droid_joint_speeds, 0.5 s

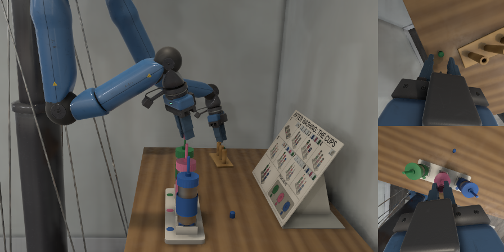R joints -10 -4 127 10 -107 -27, 423 -121 264, 22 20 -95, 66 -75 0, 16. L joints 44 21 57 16 -70 -66, 476 520 56, 28 -8 -96, -29 -96 0, 37. Torso joints 817. Base. Camera 607 -1188 586, -16 95 -27, 98 17 3

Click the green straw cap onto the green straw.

[-0.01, -0.03, -0.06, -0.03, 0.09, -0.02, 0.92, -0.03, 0.10, -0.29, 0.02, 0.20, -0.03, 0.61, 0.000, 0.000, 0.000, 0.000]
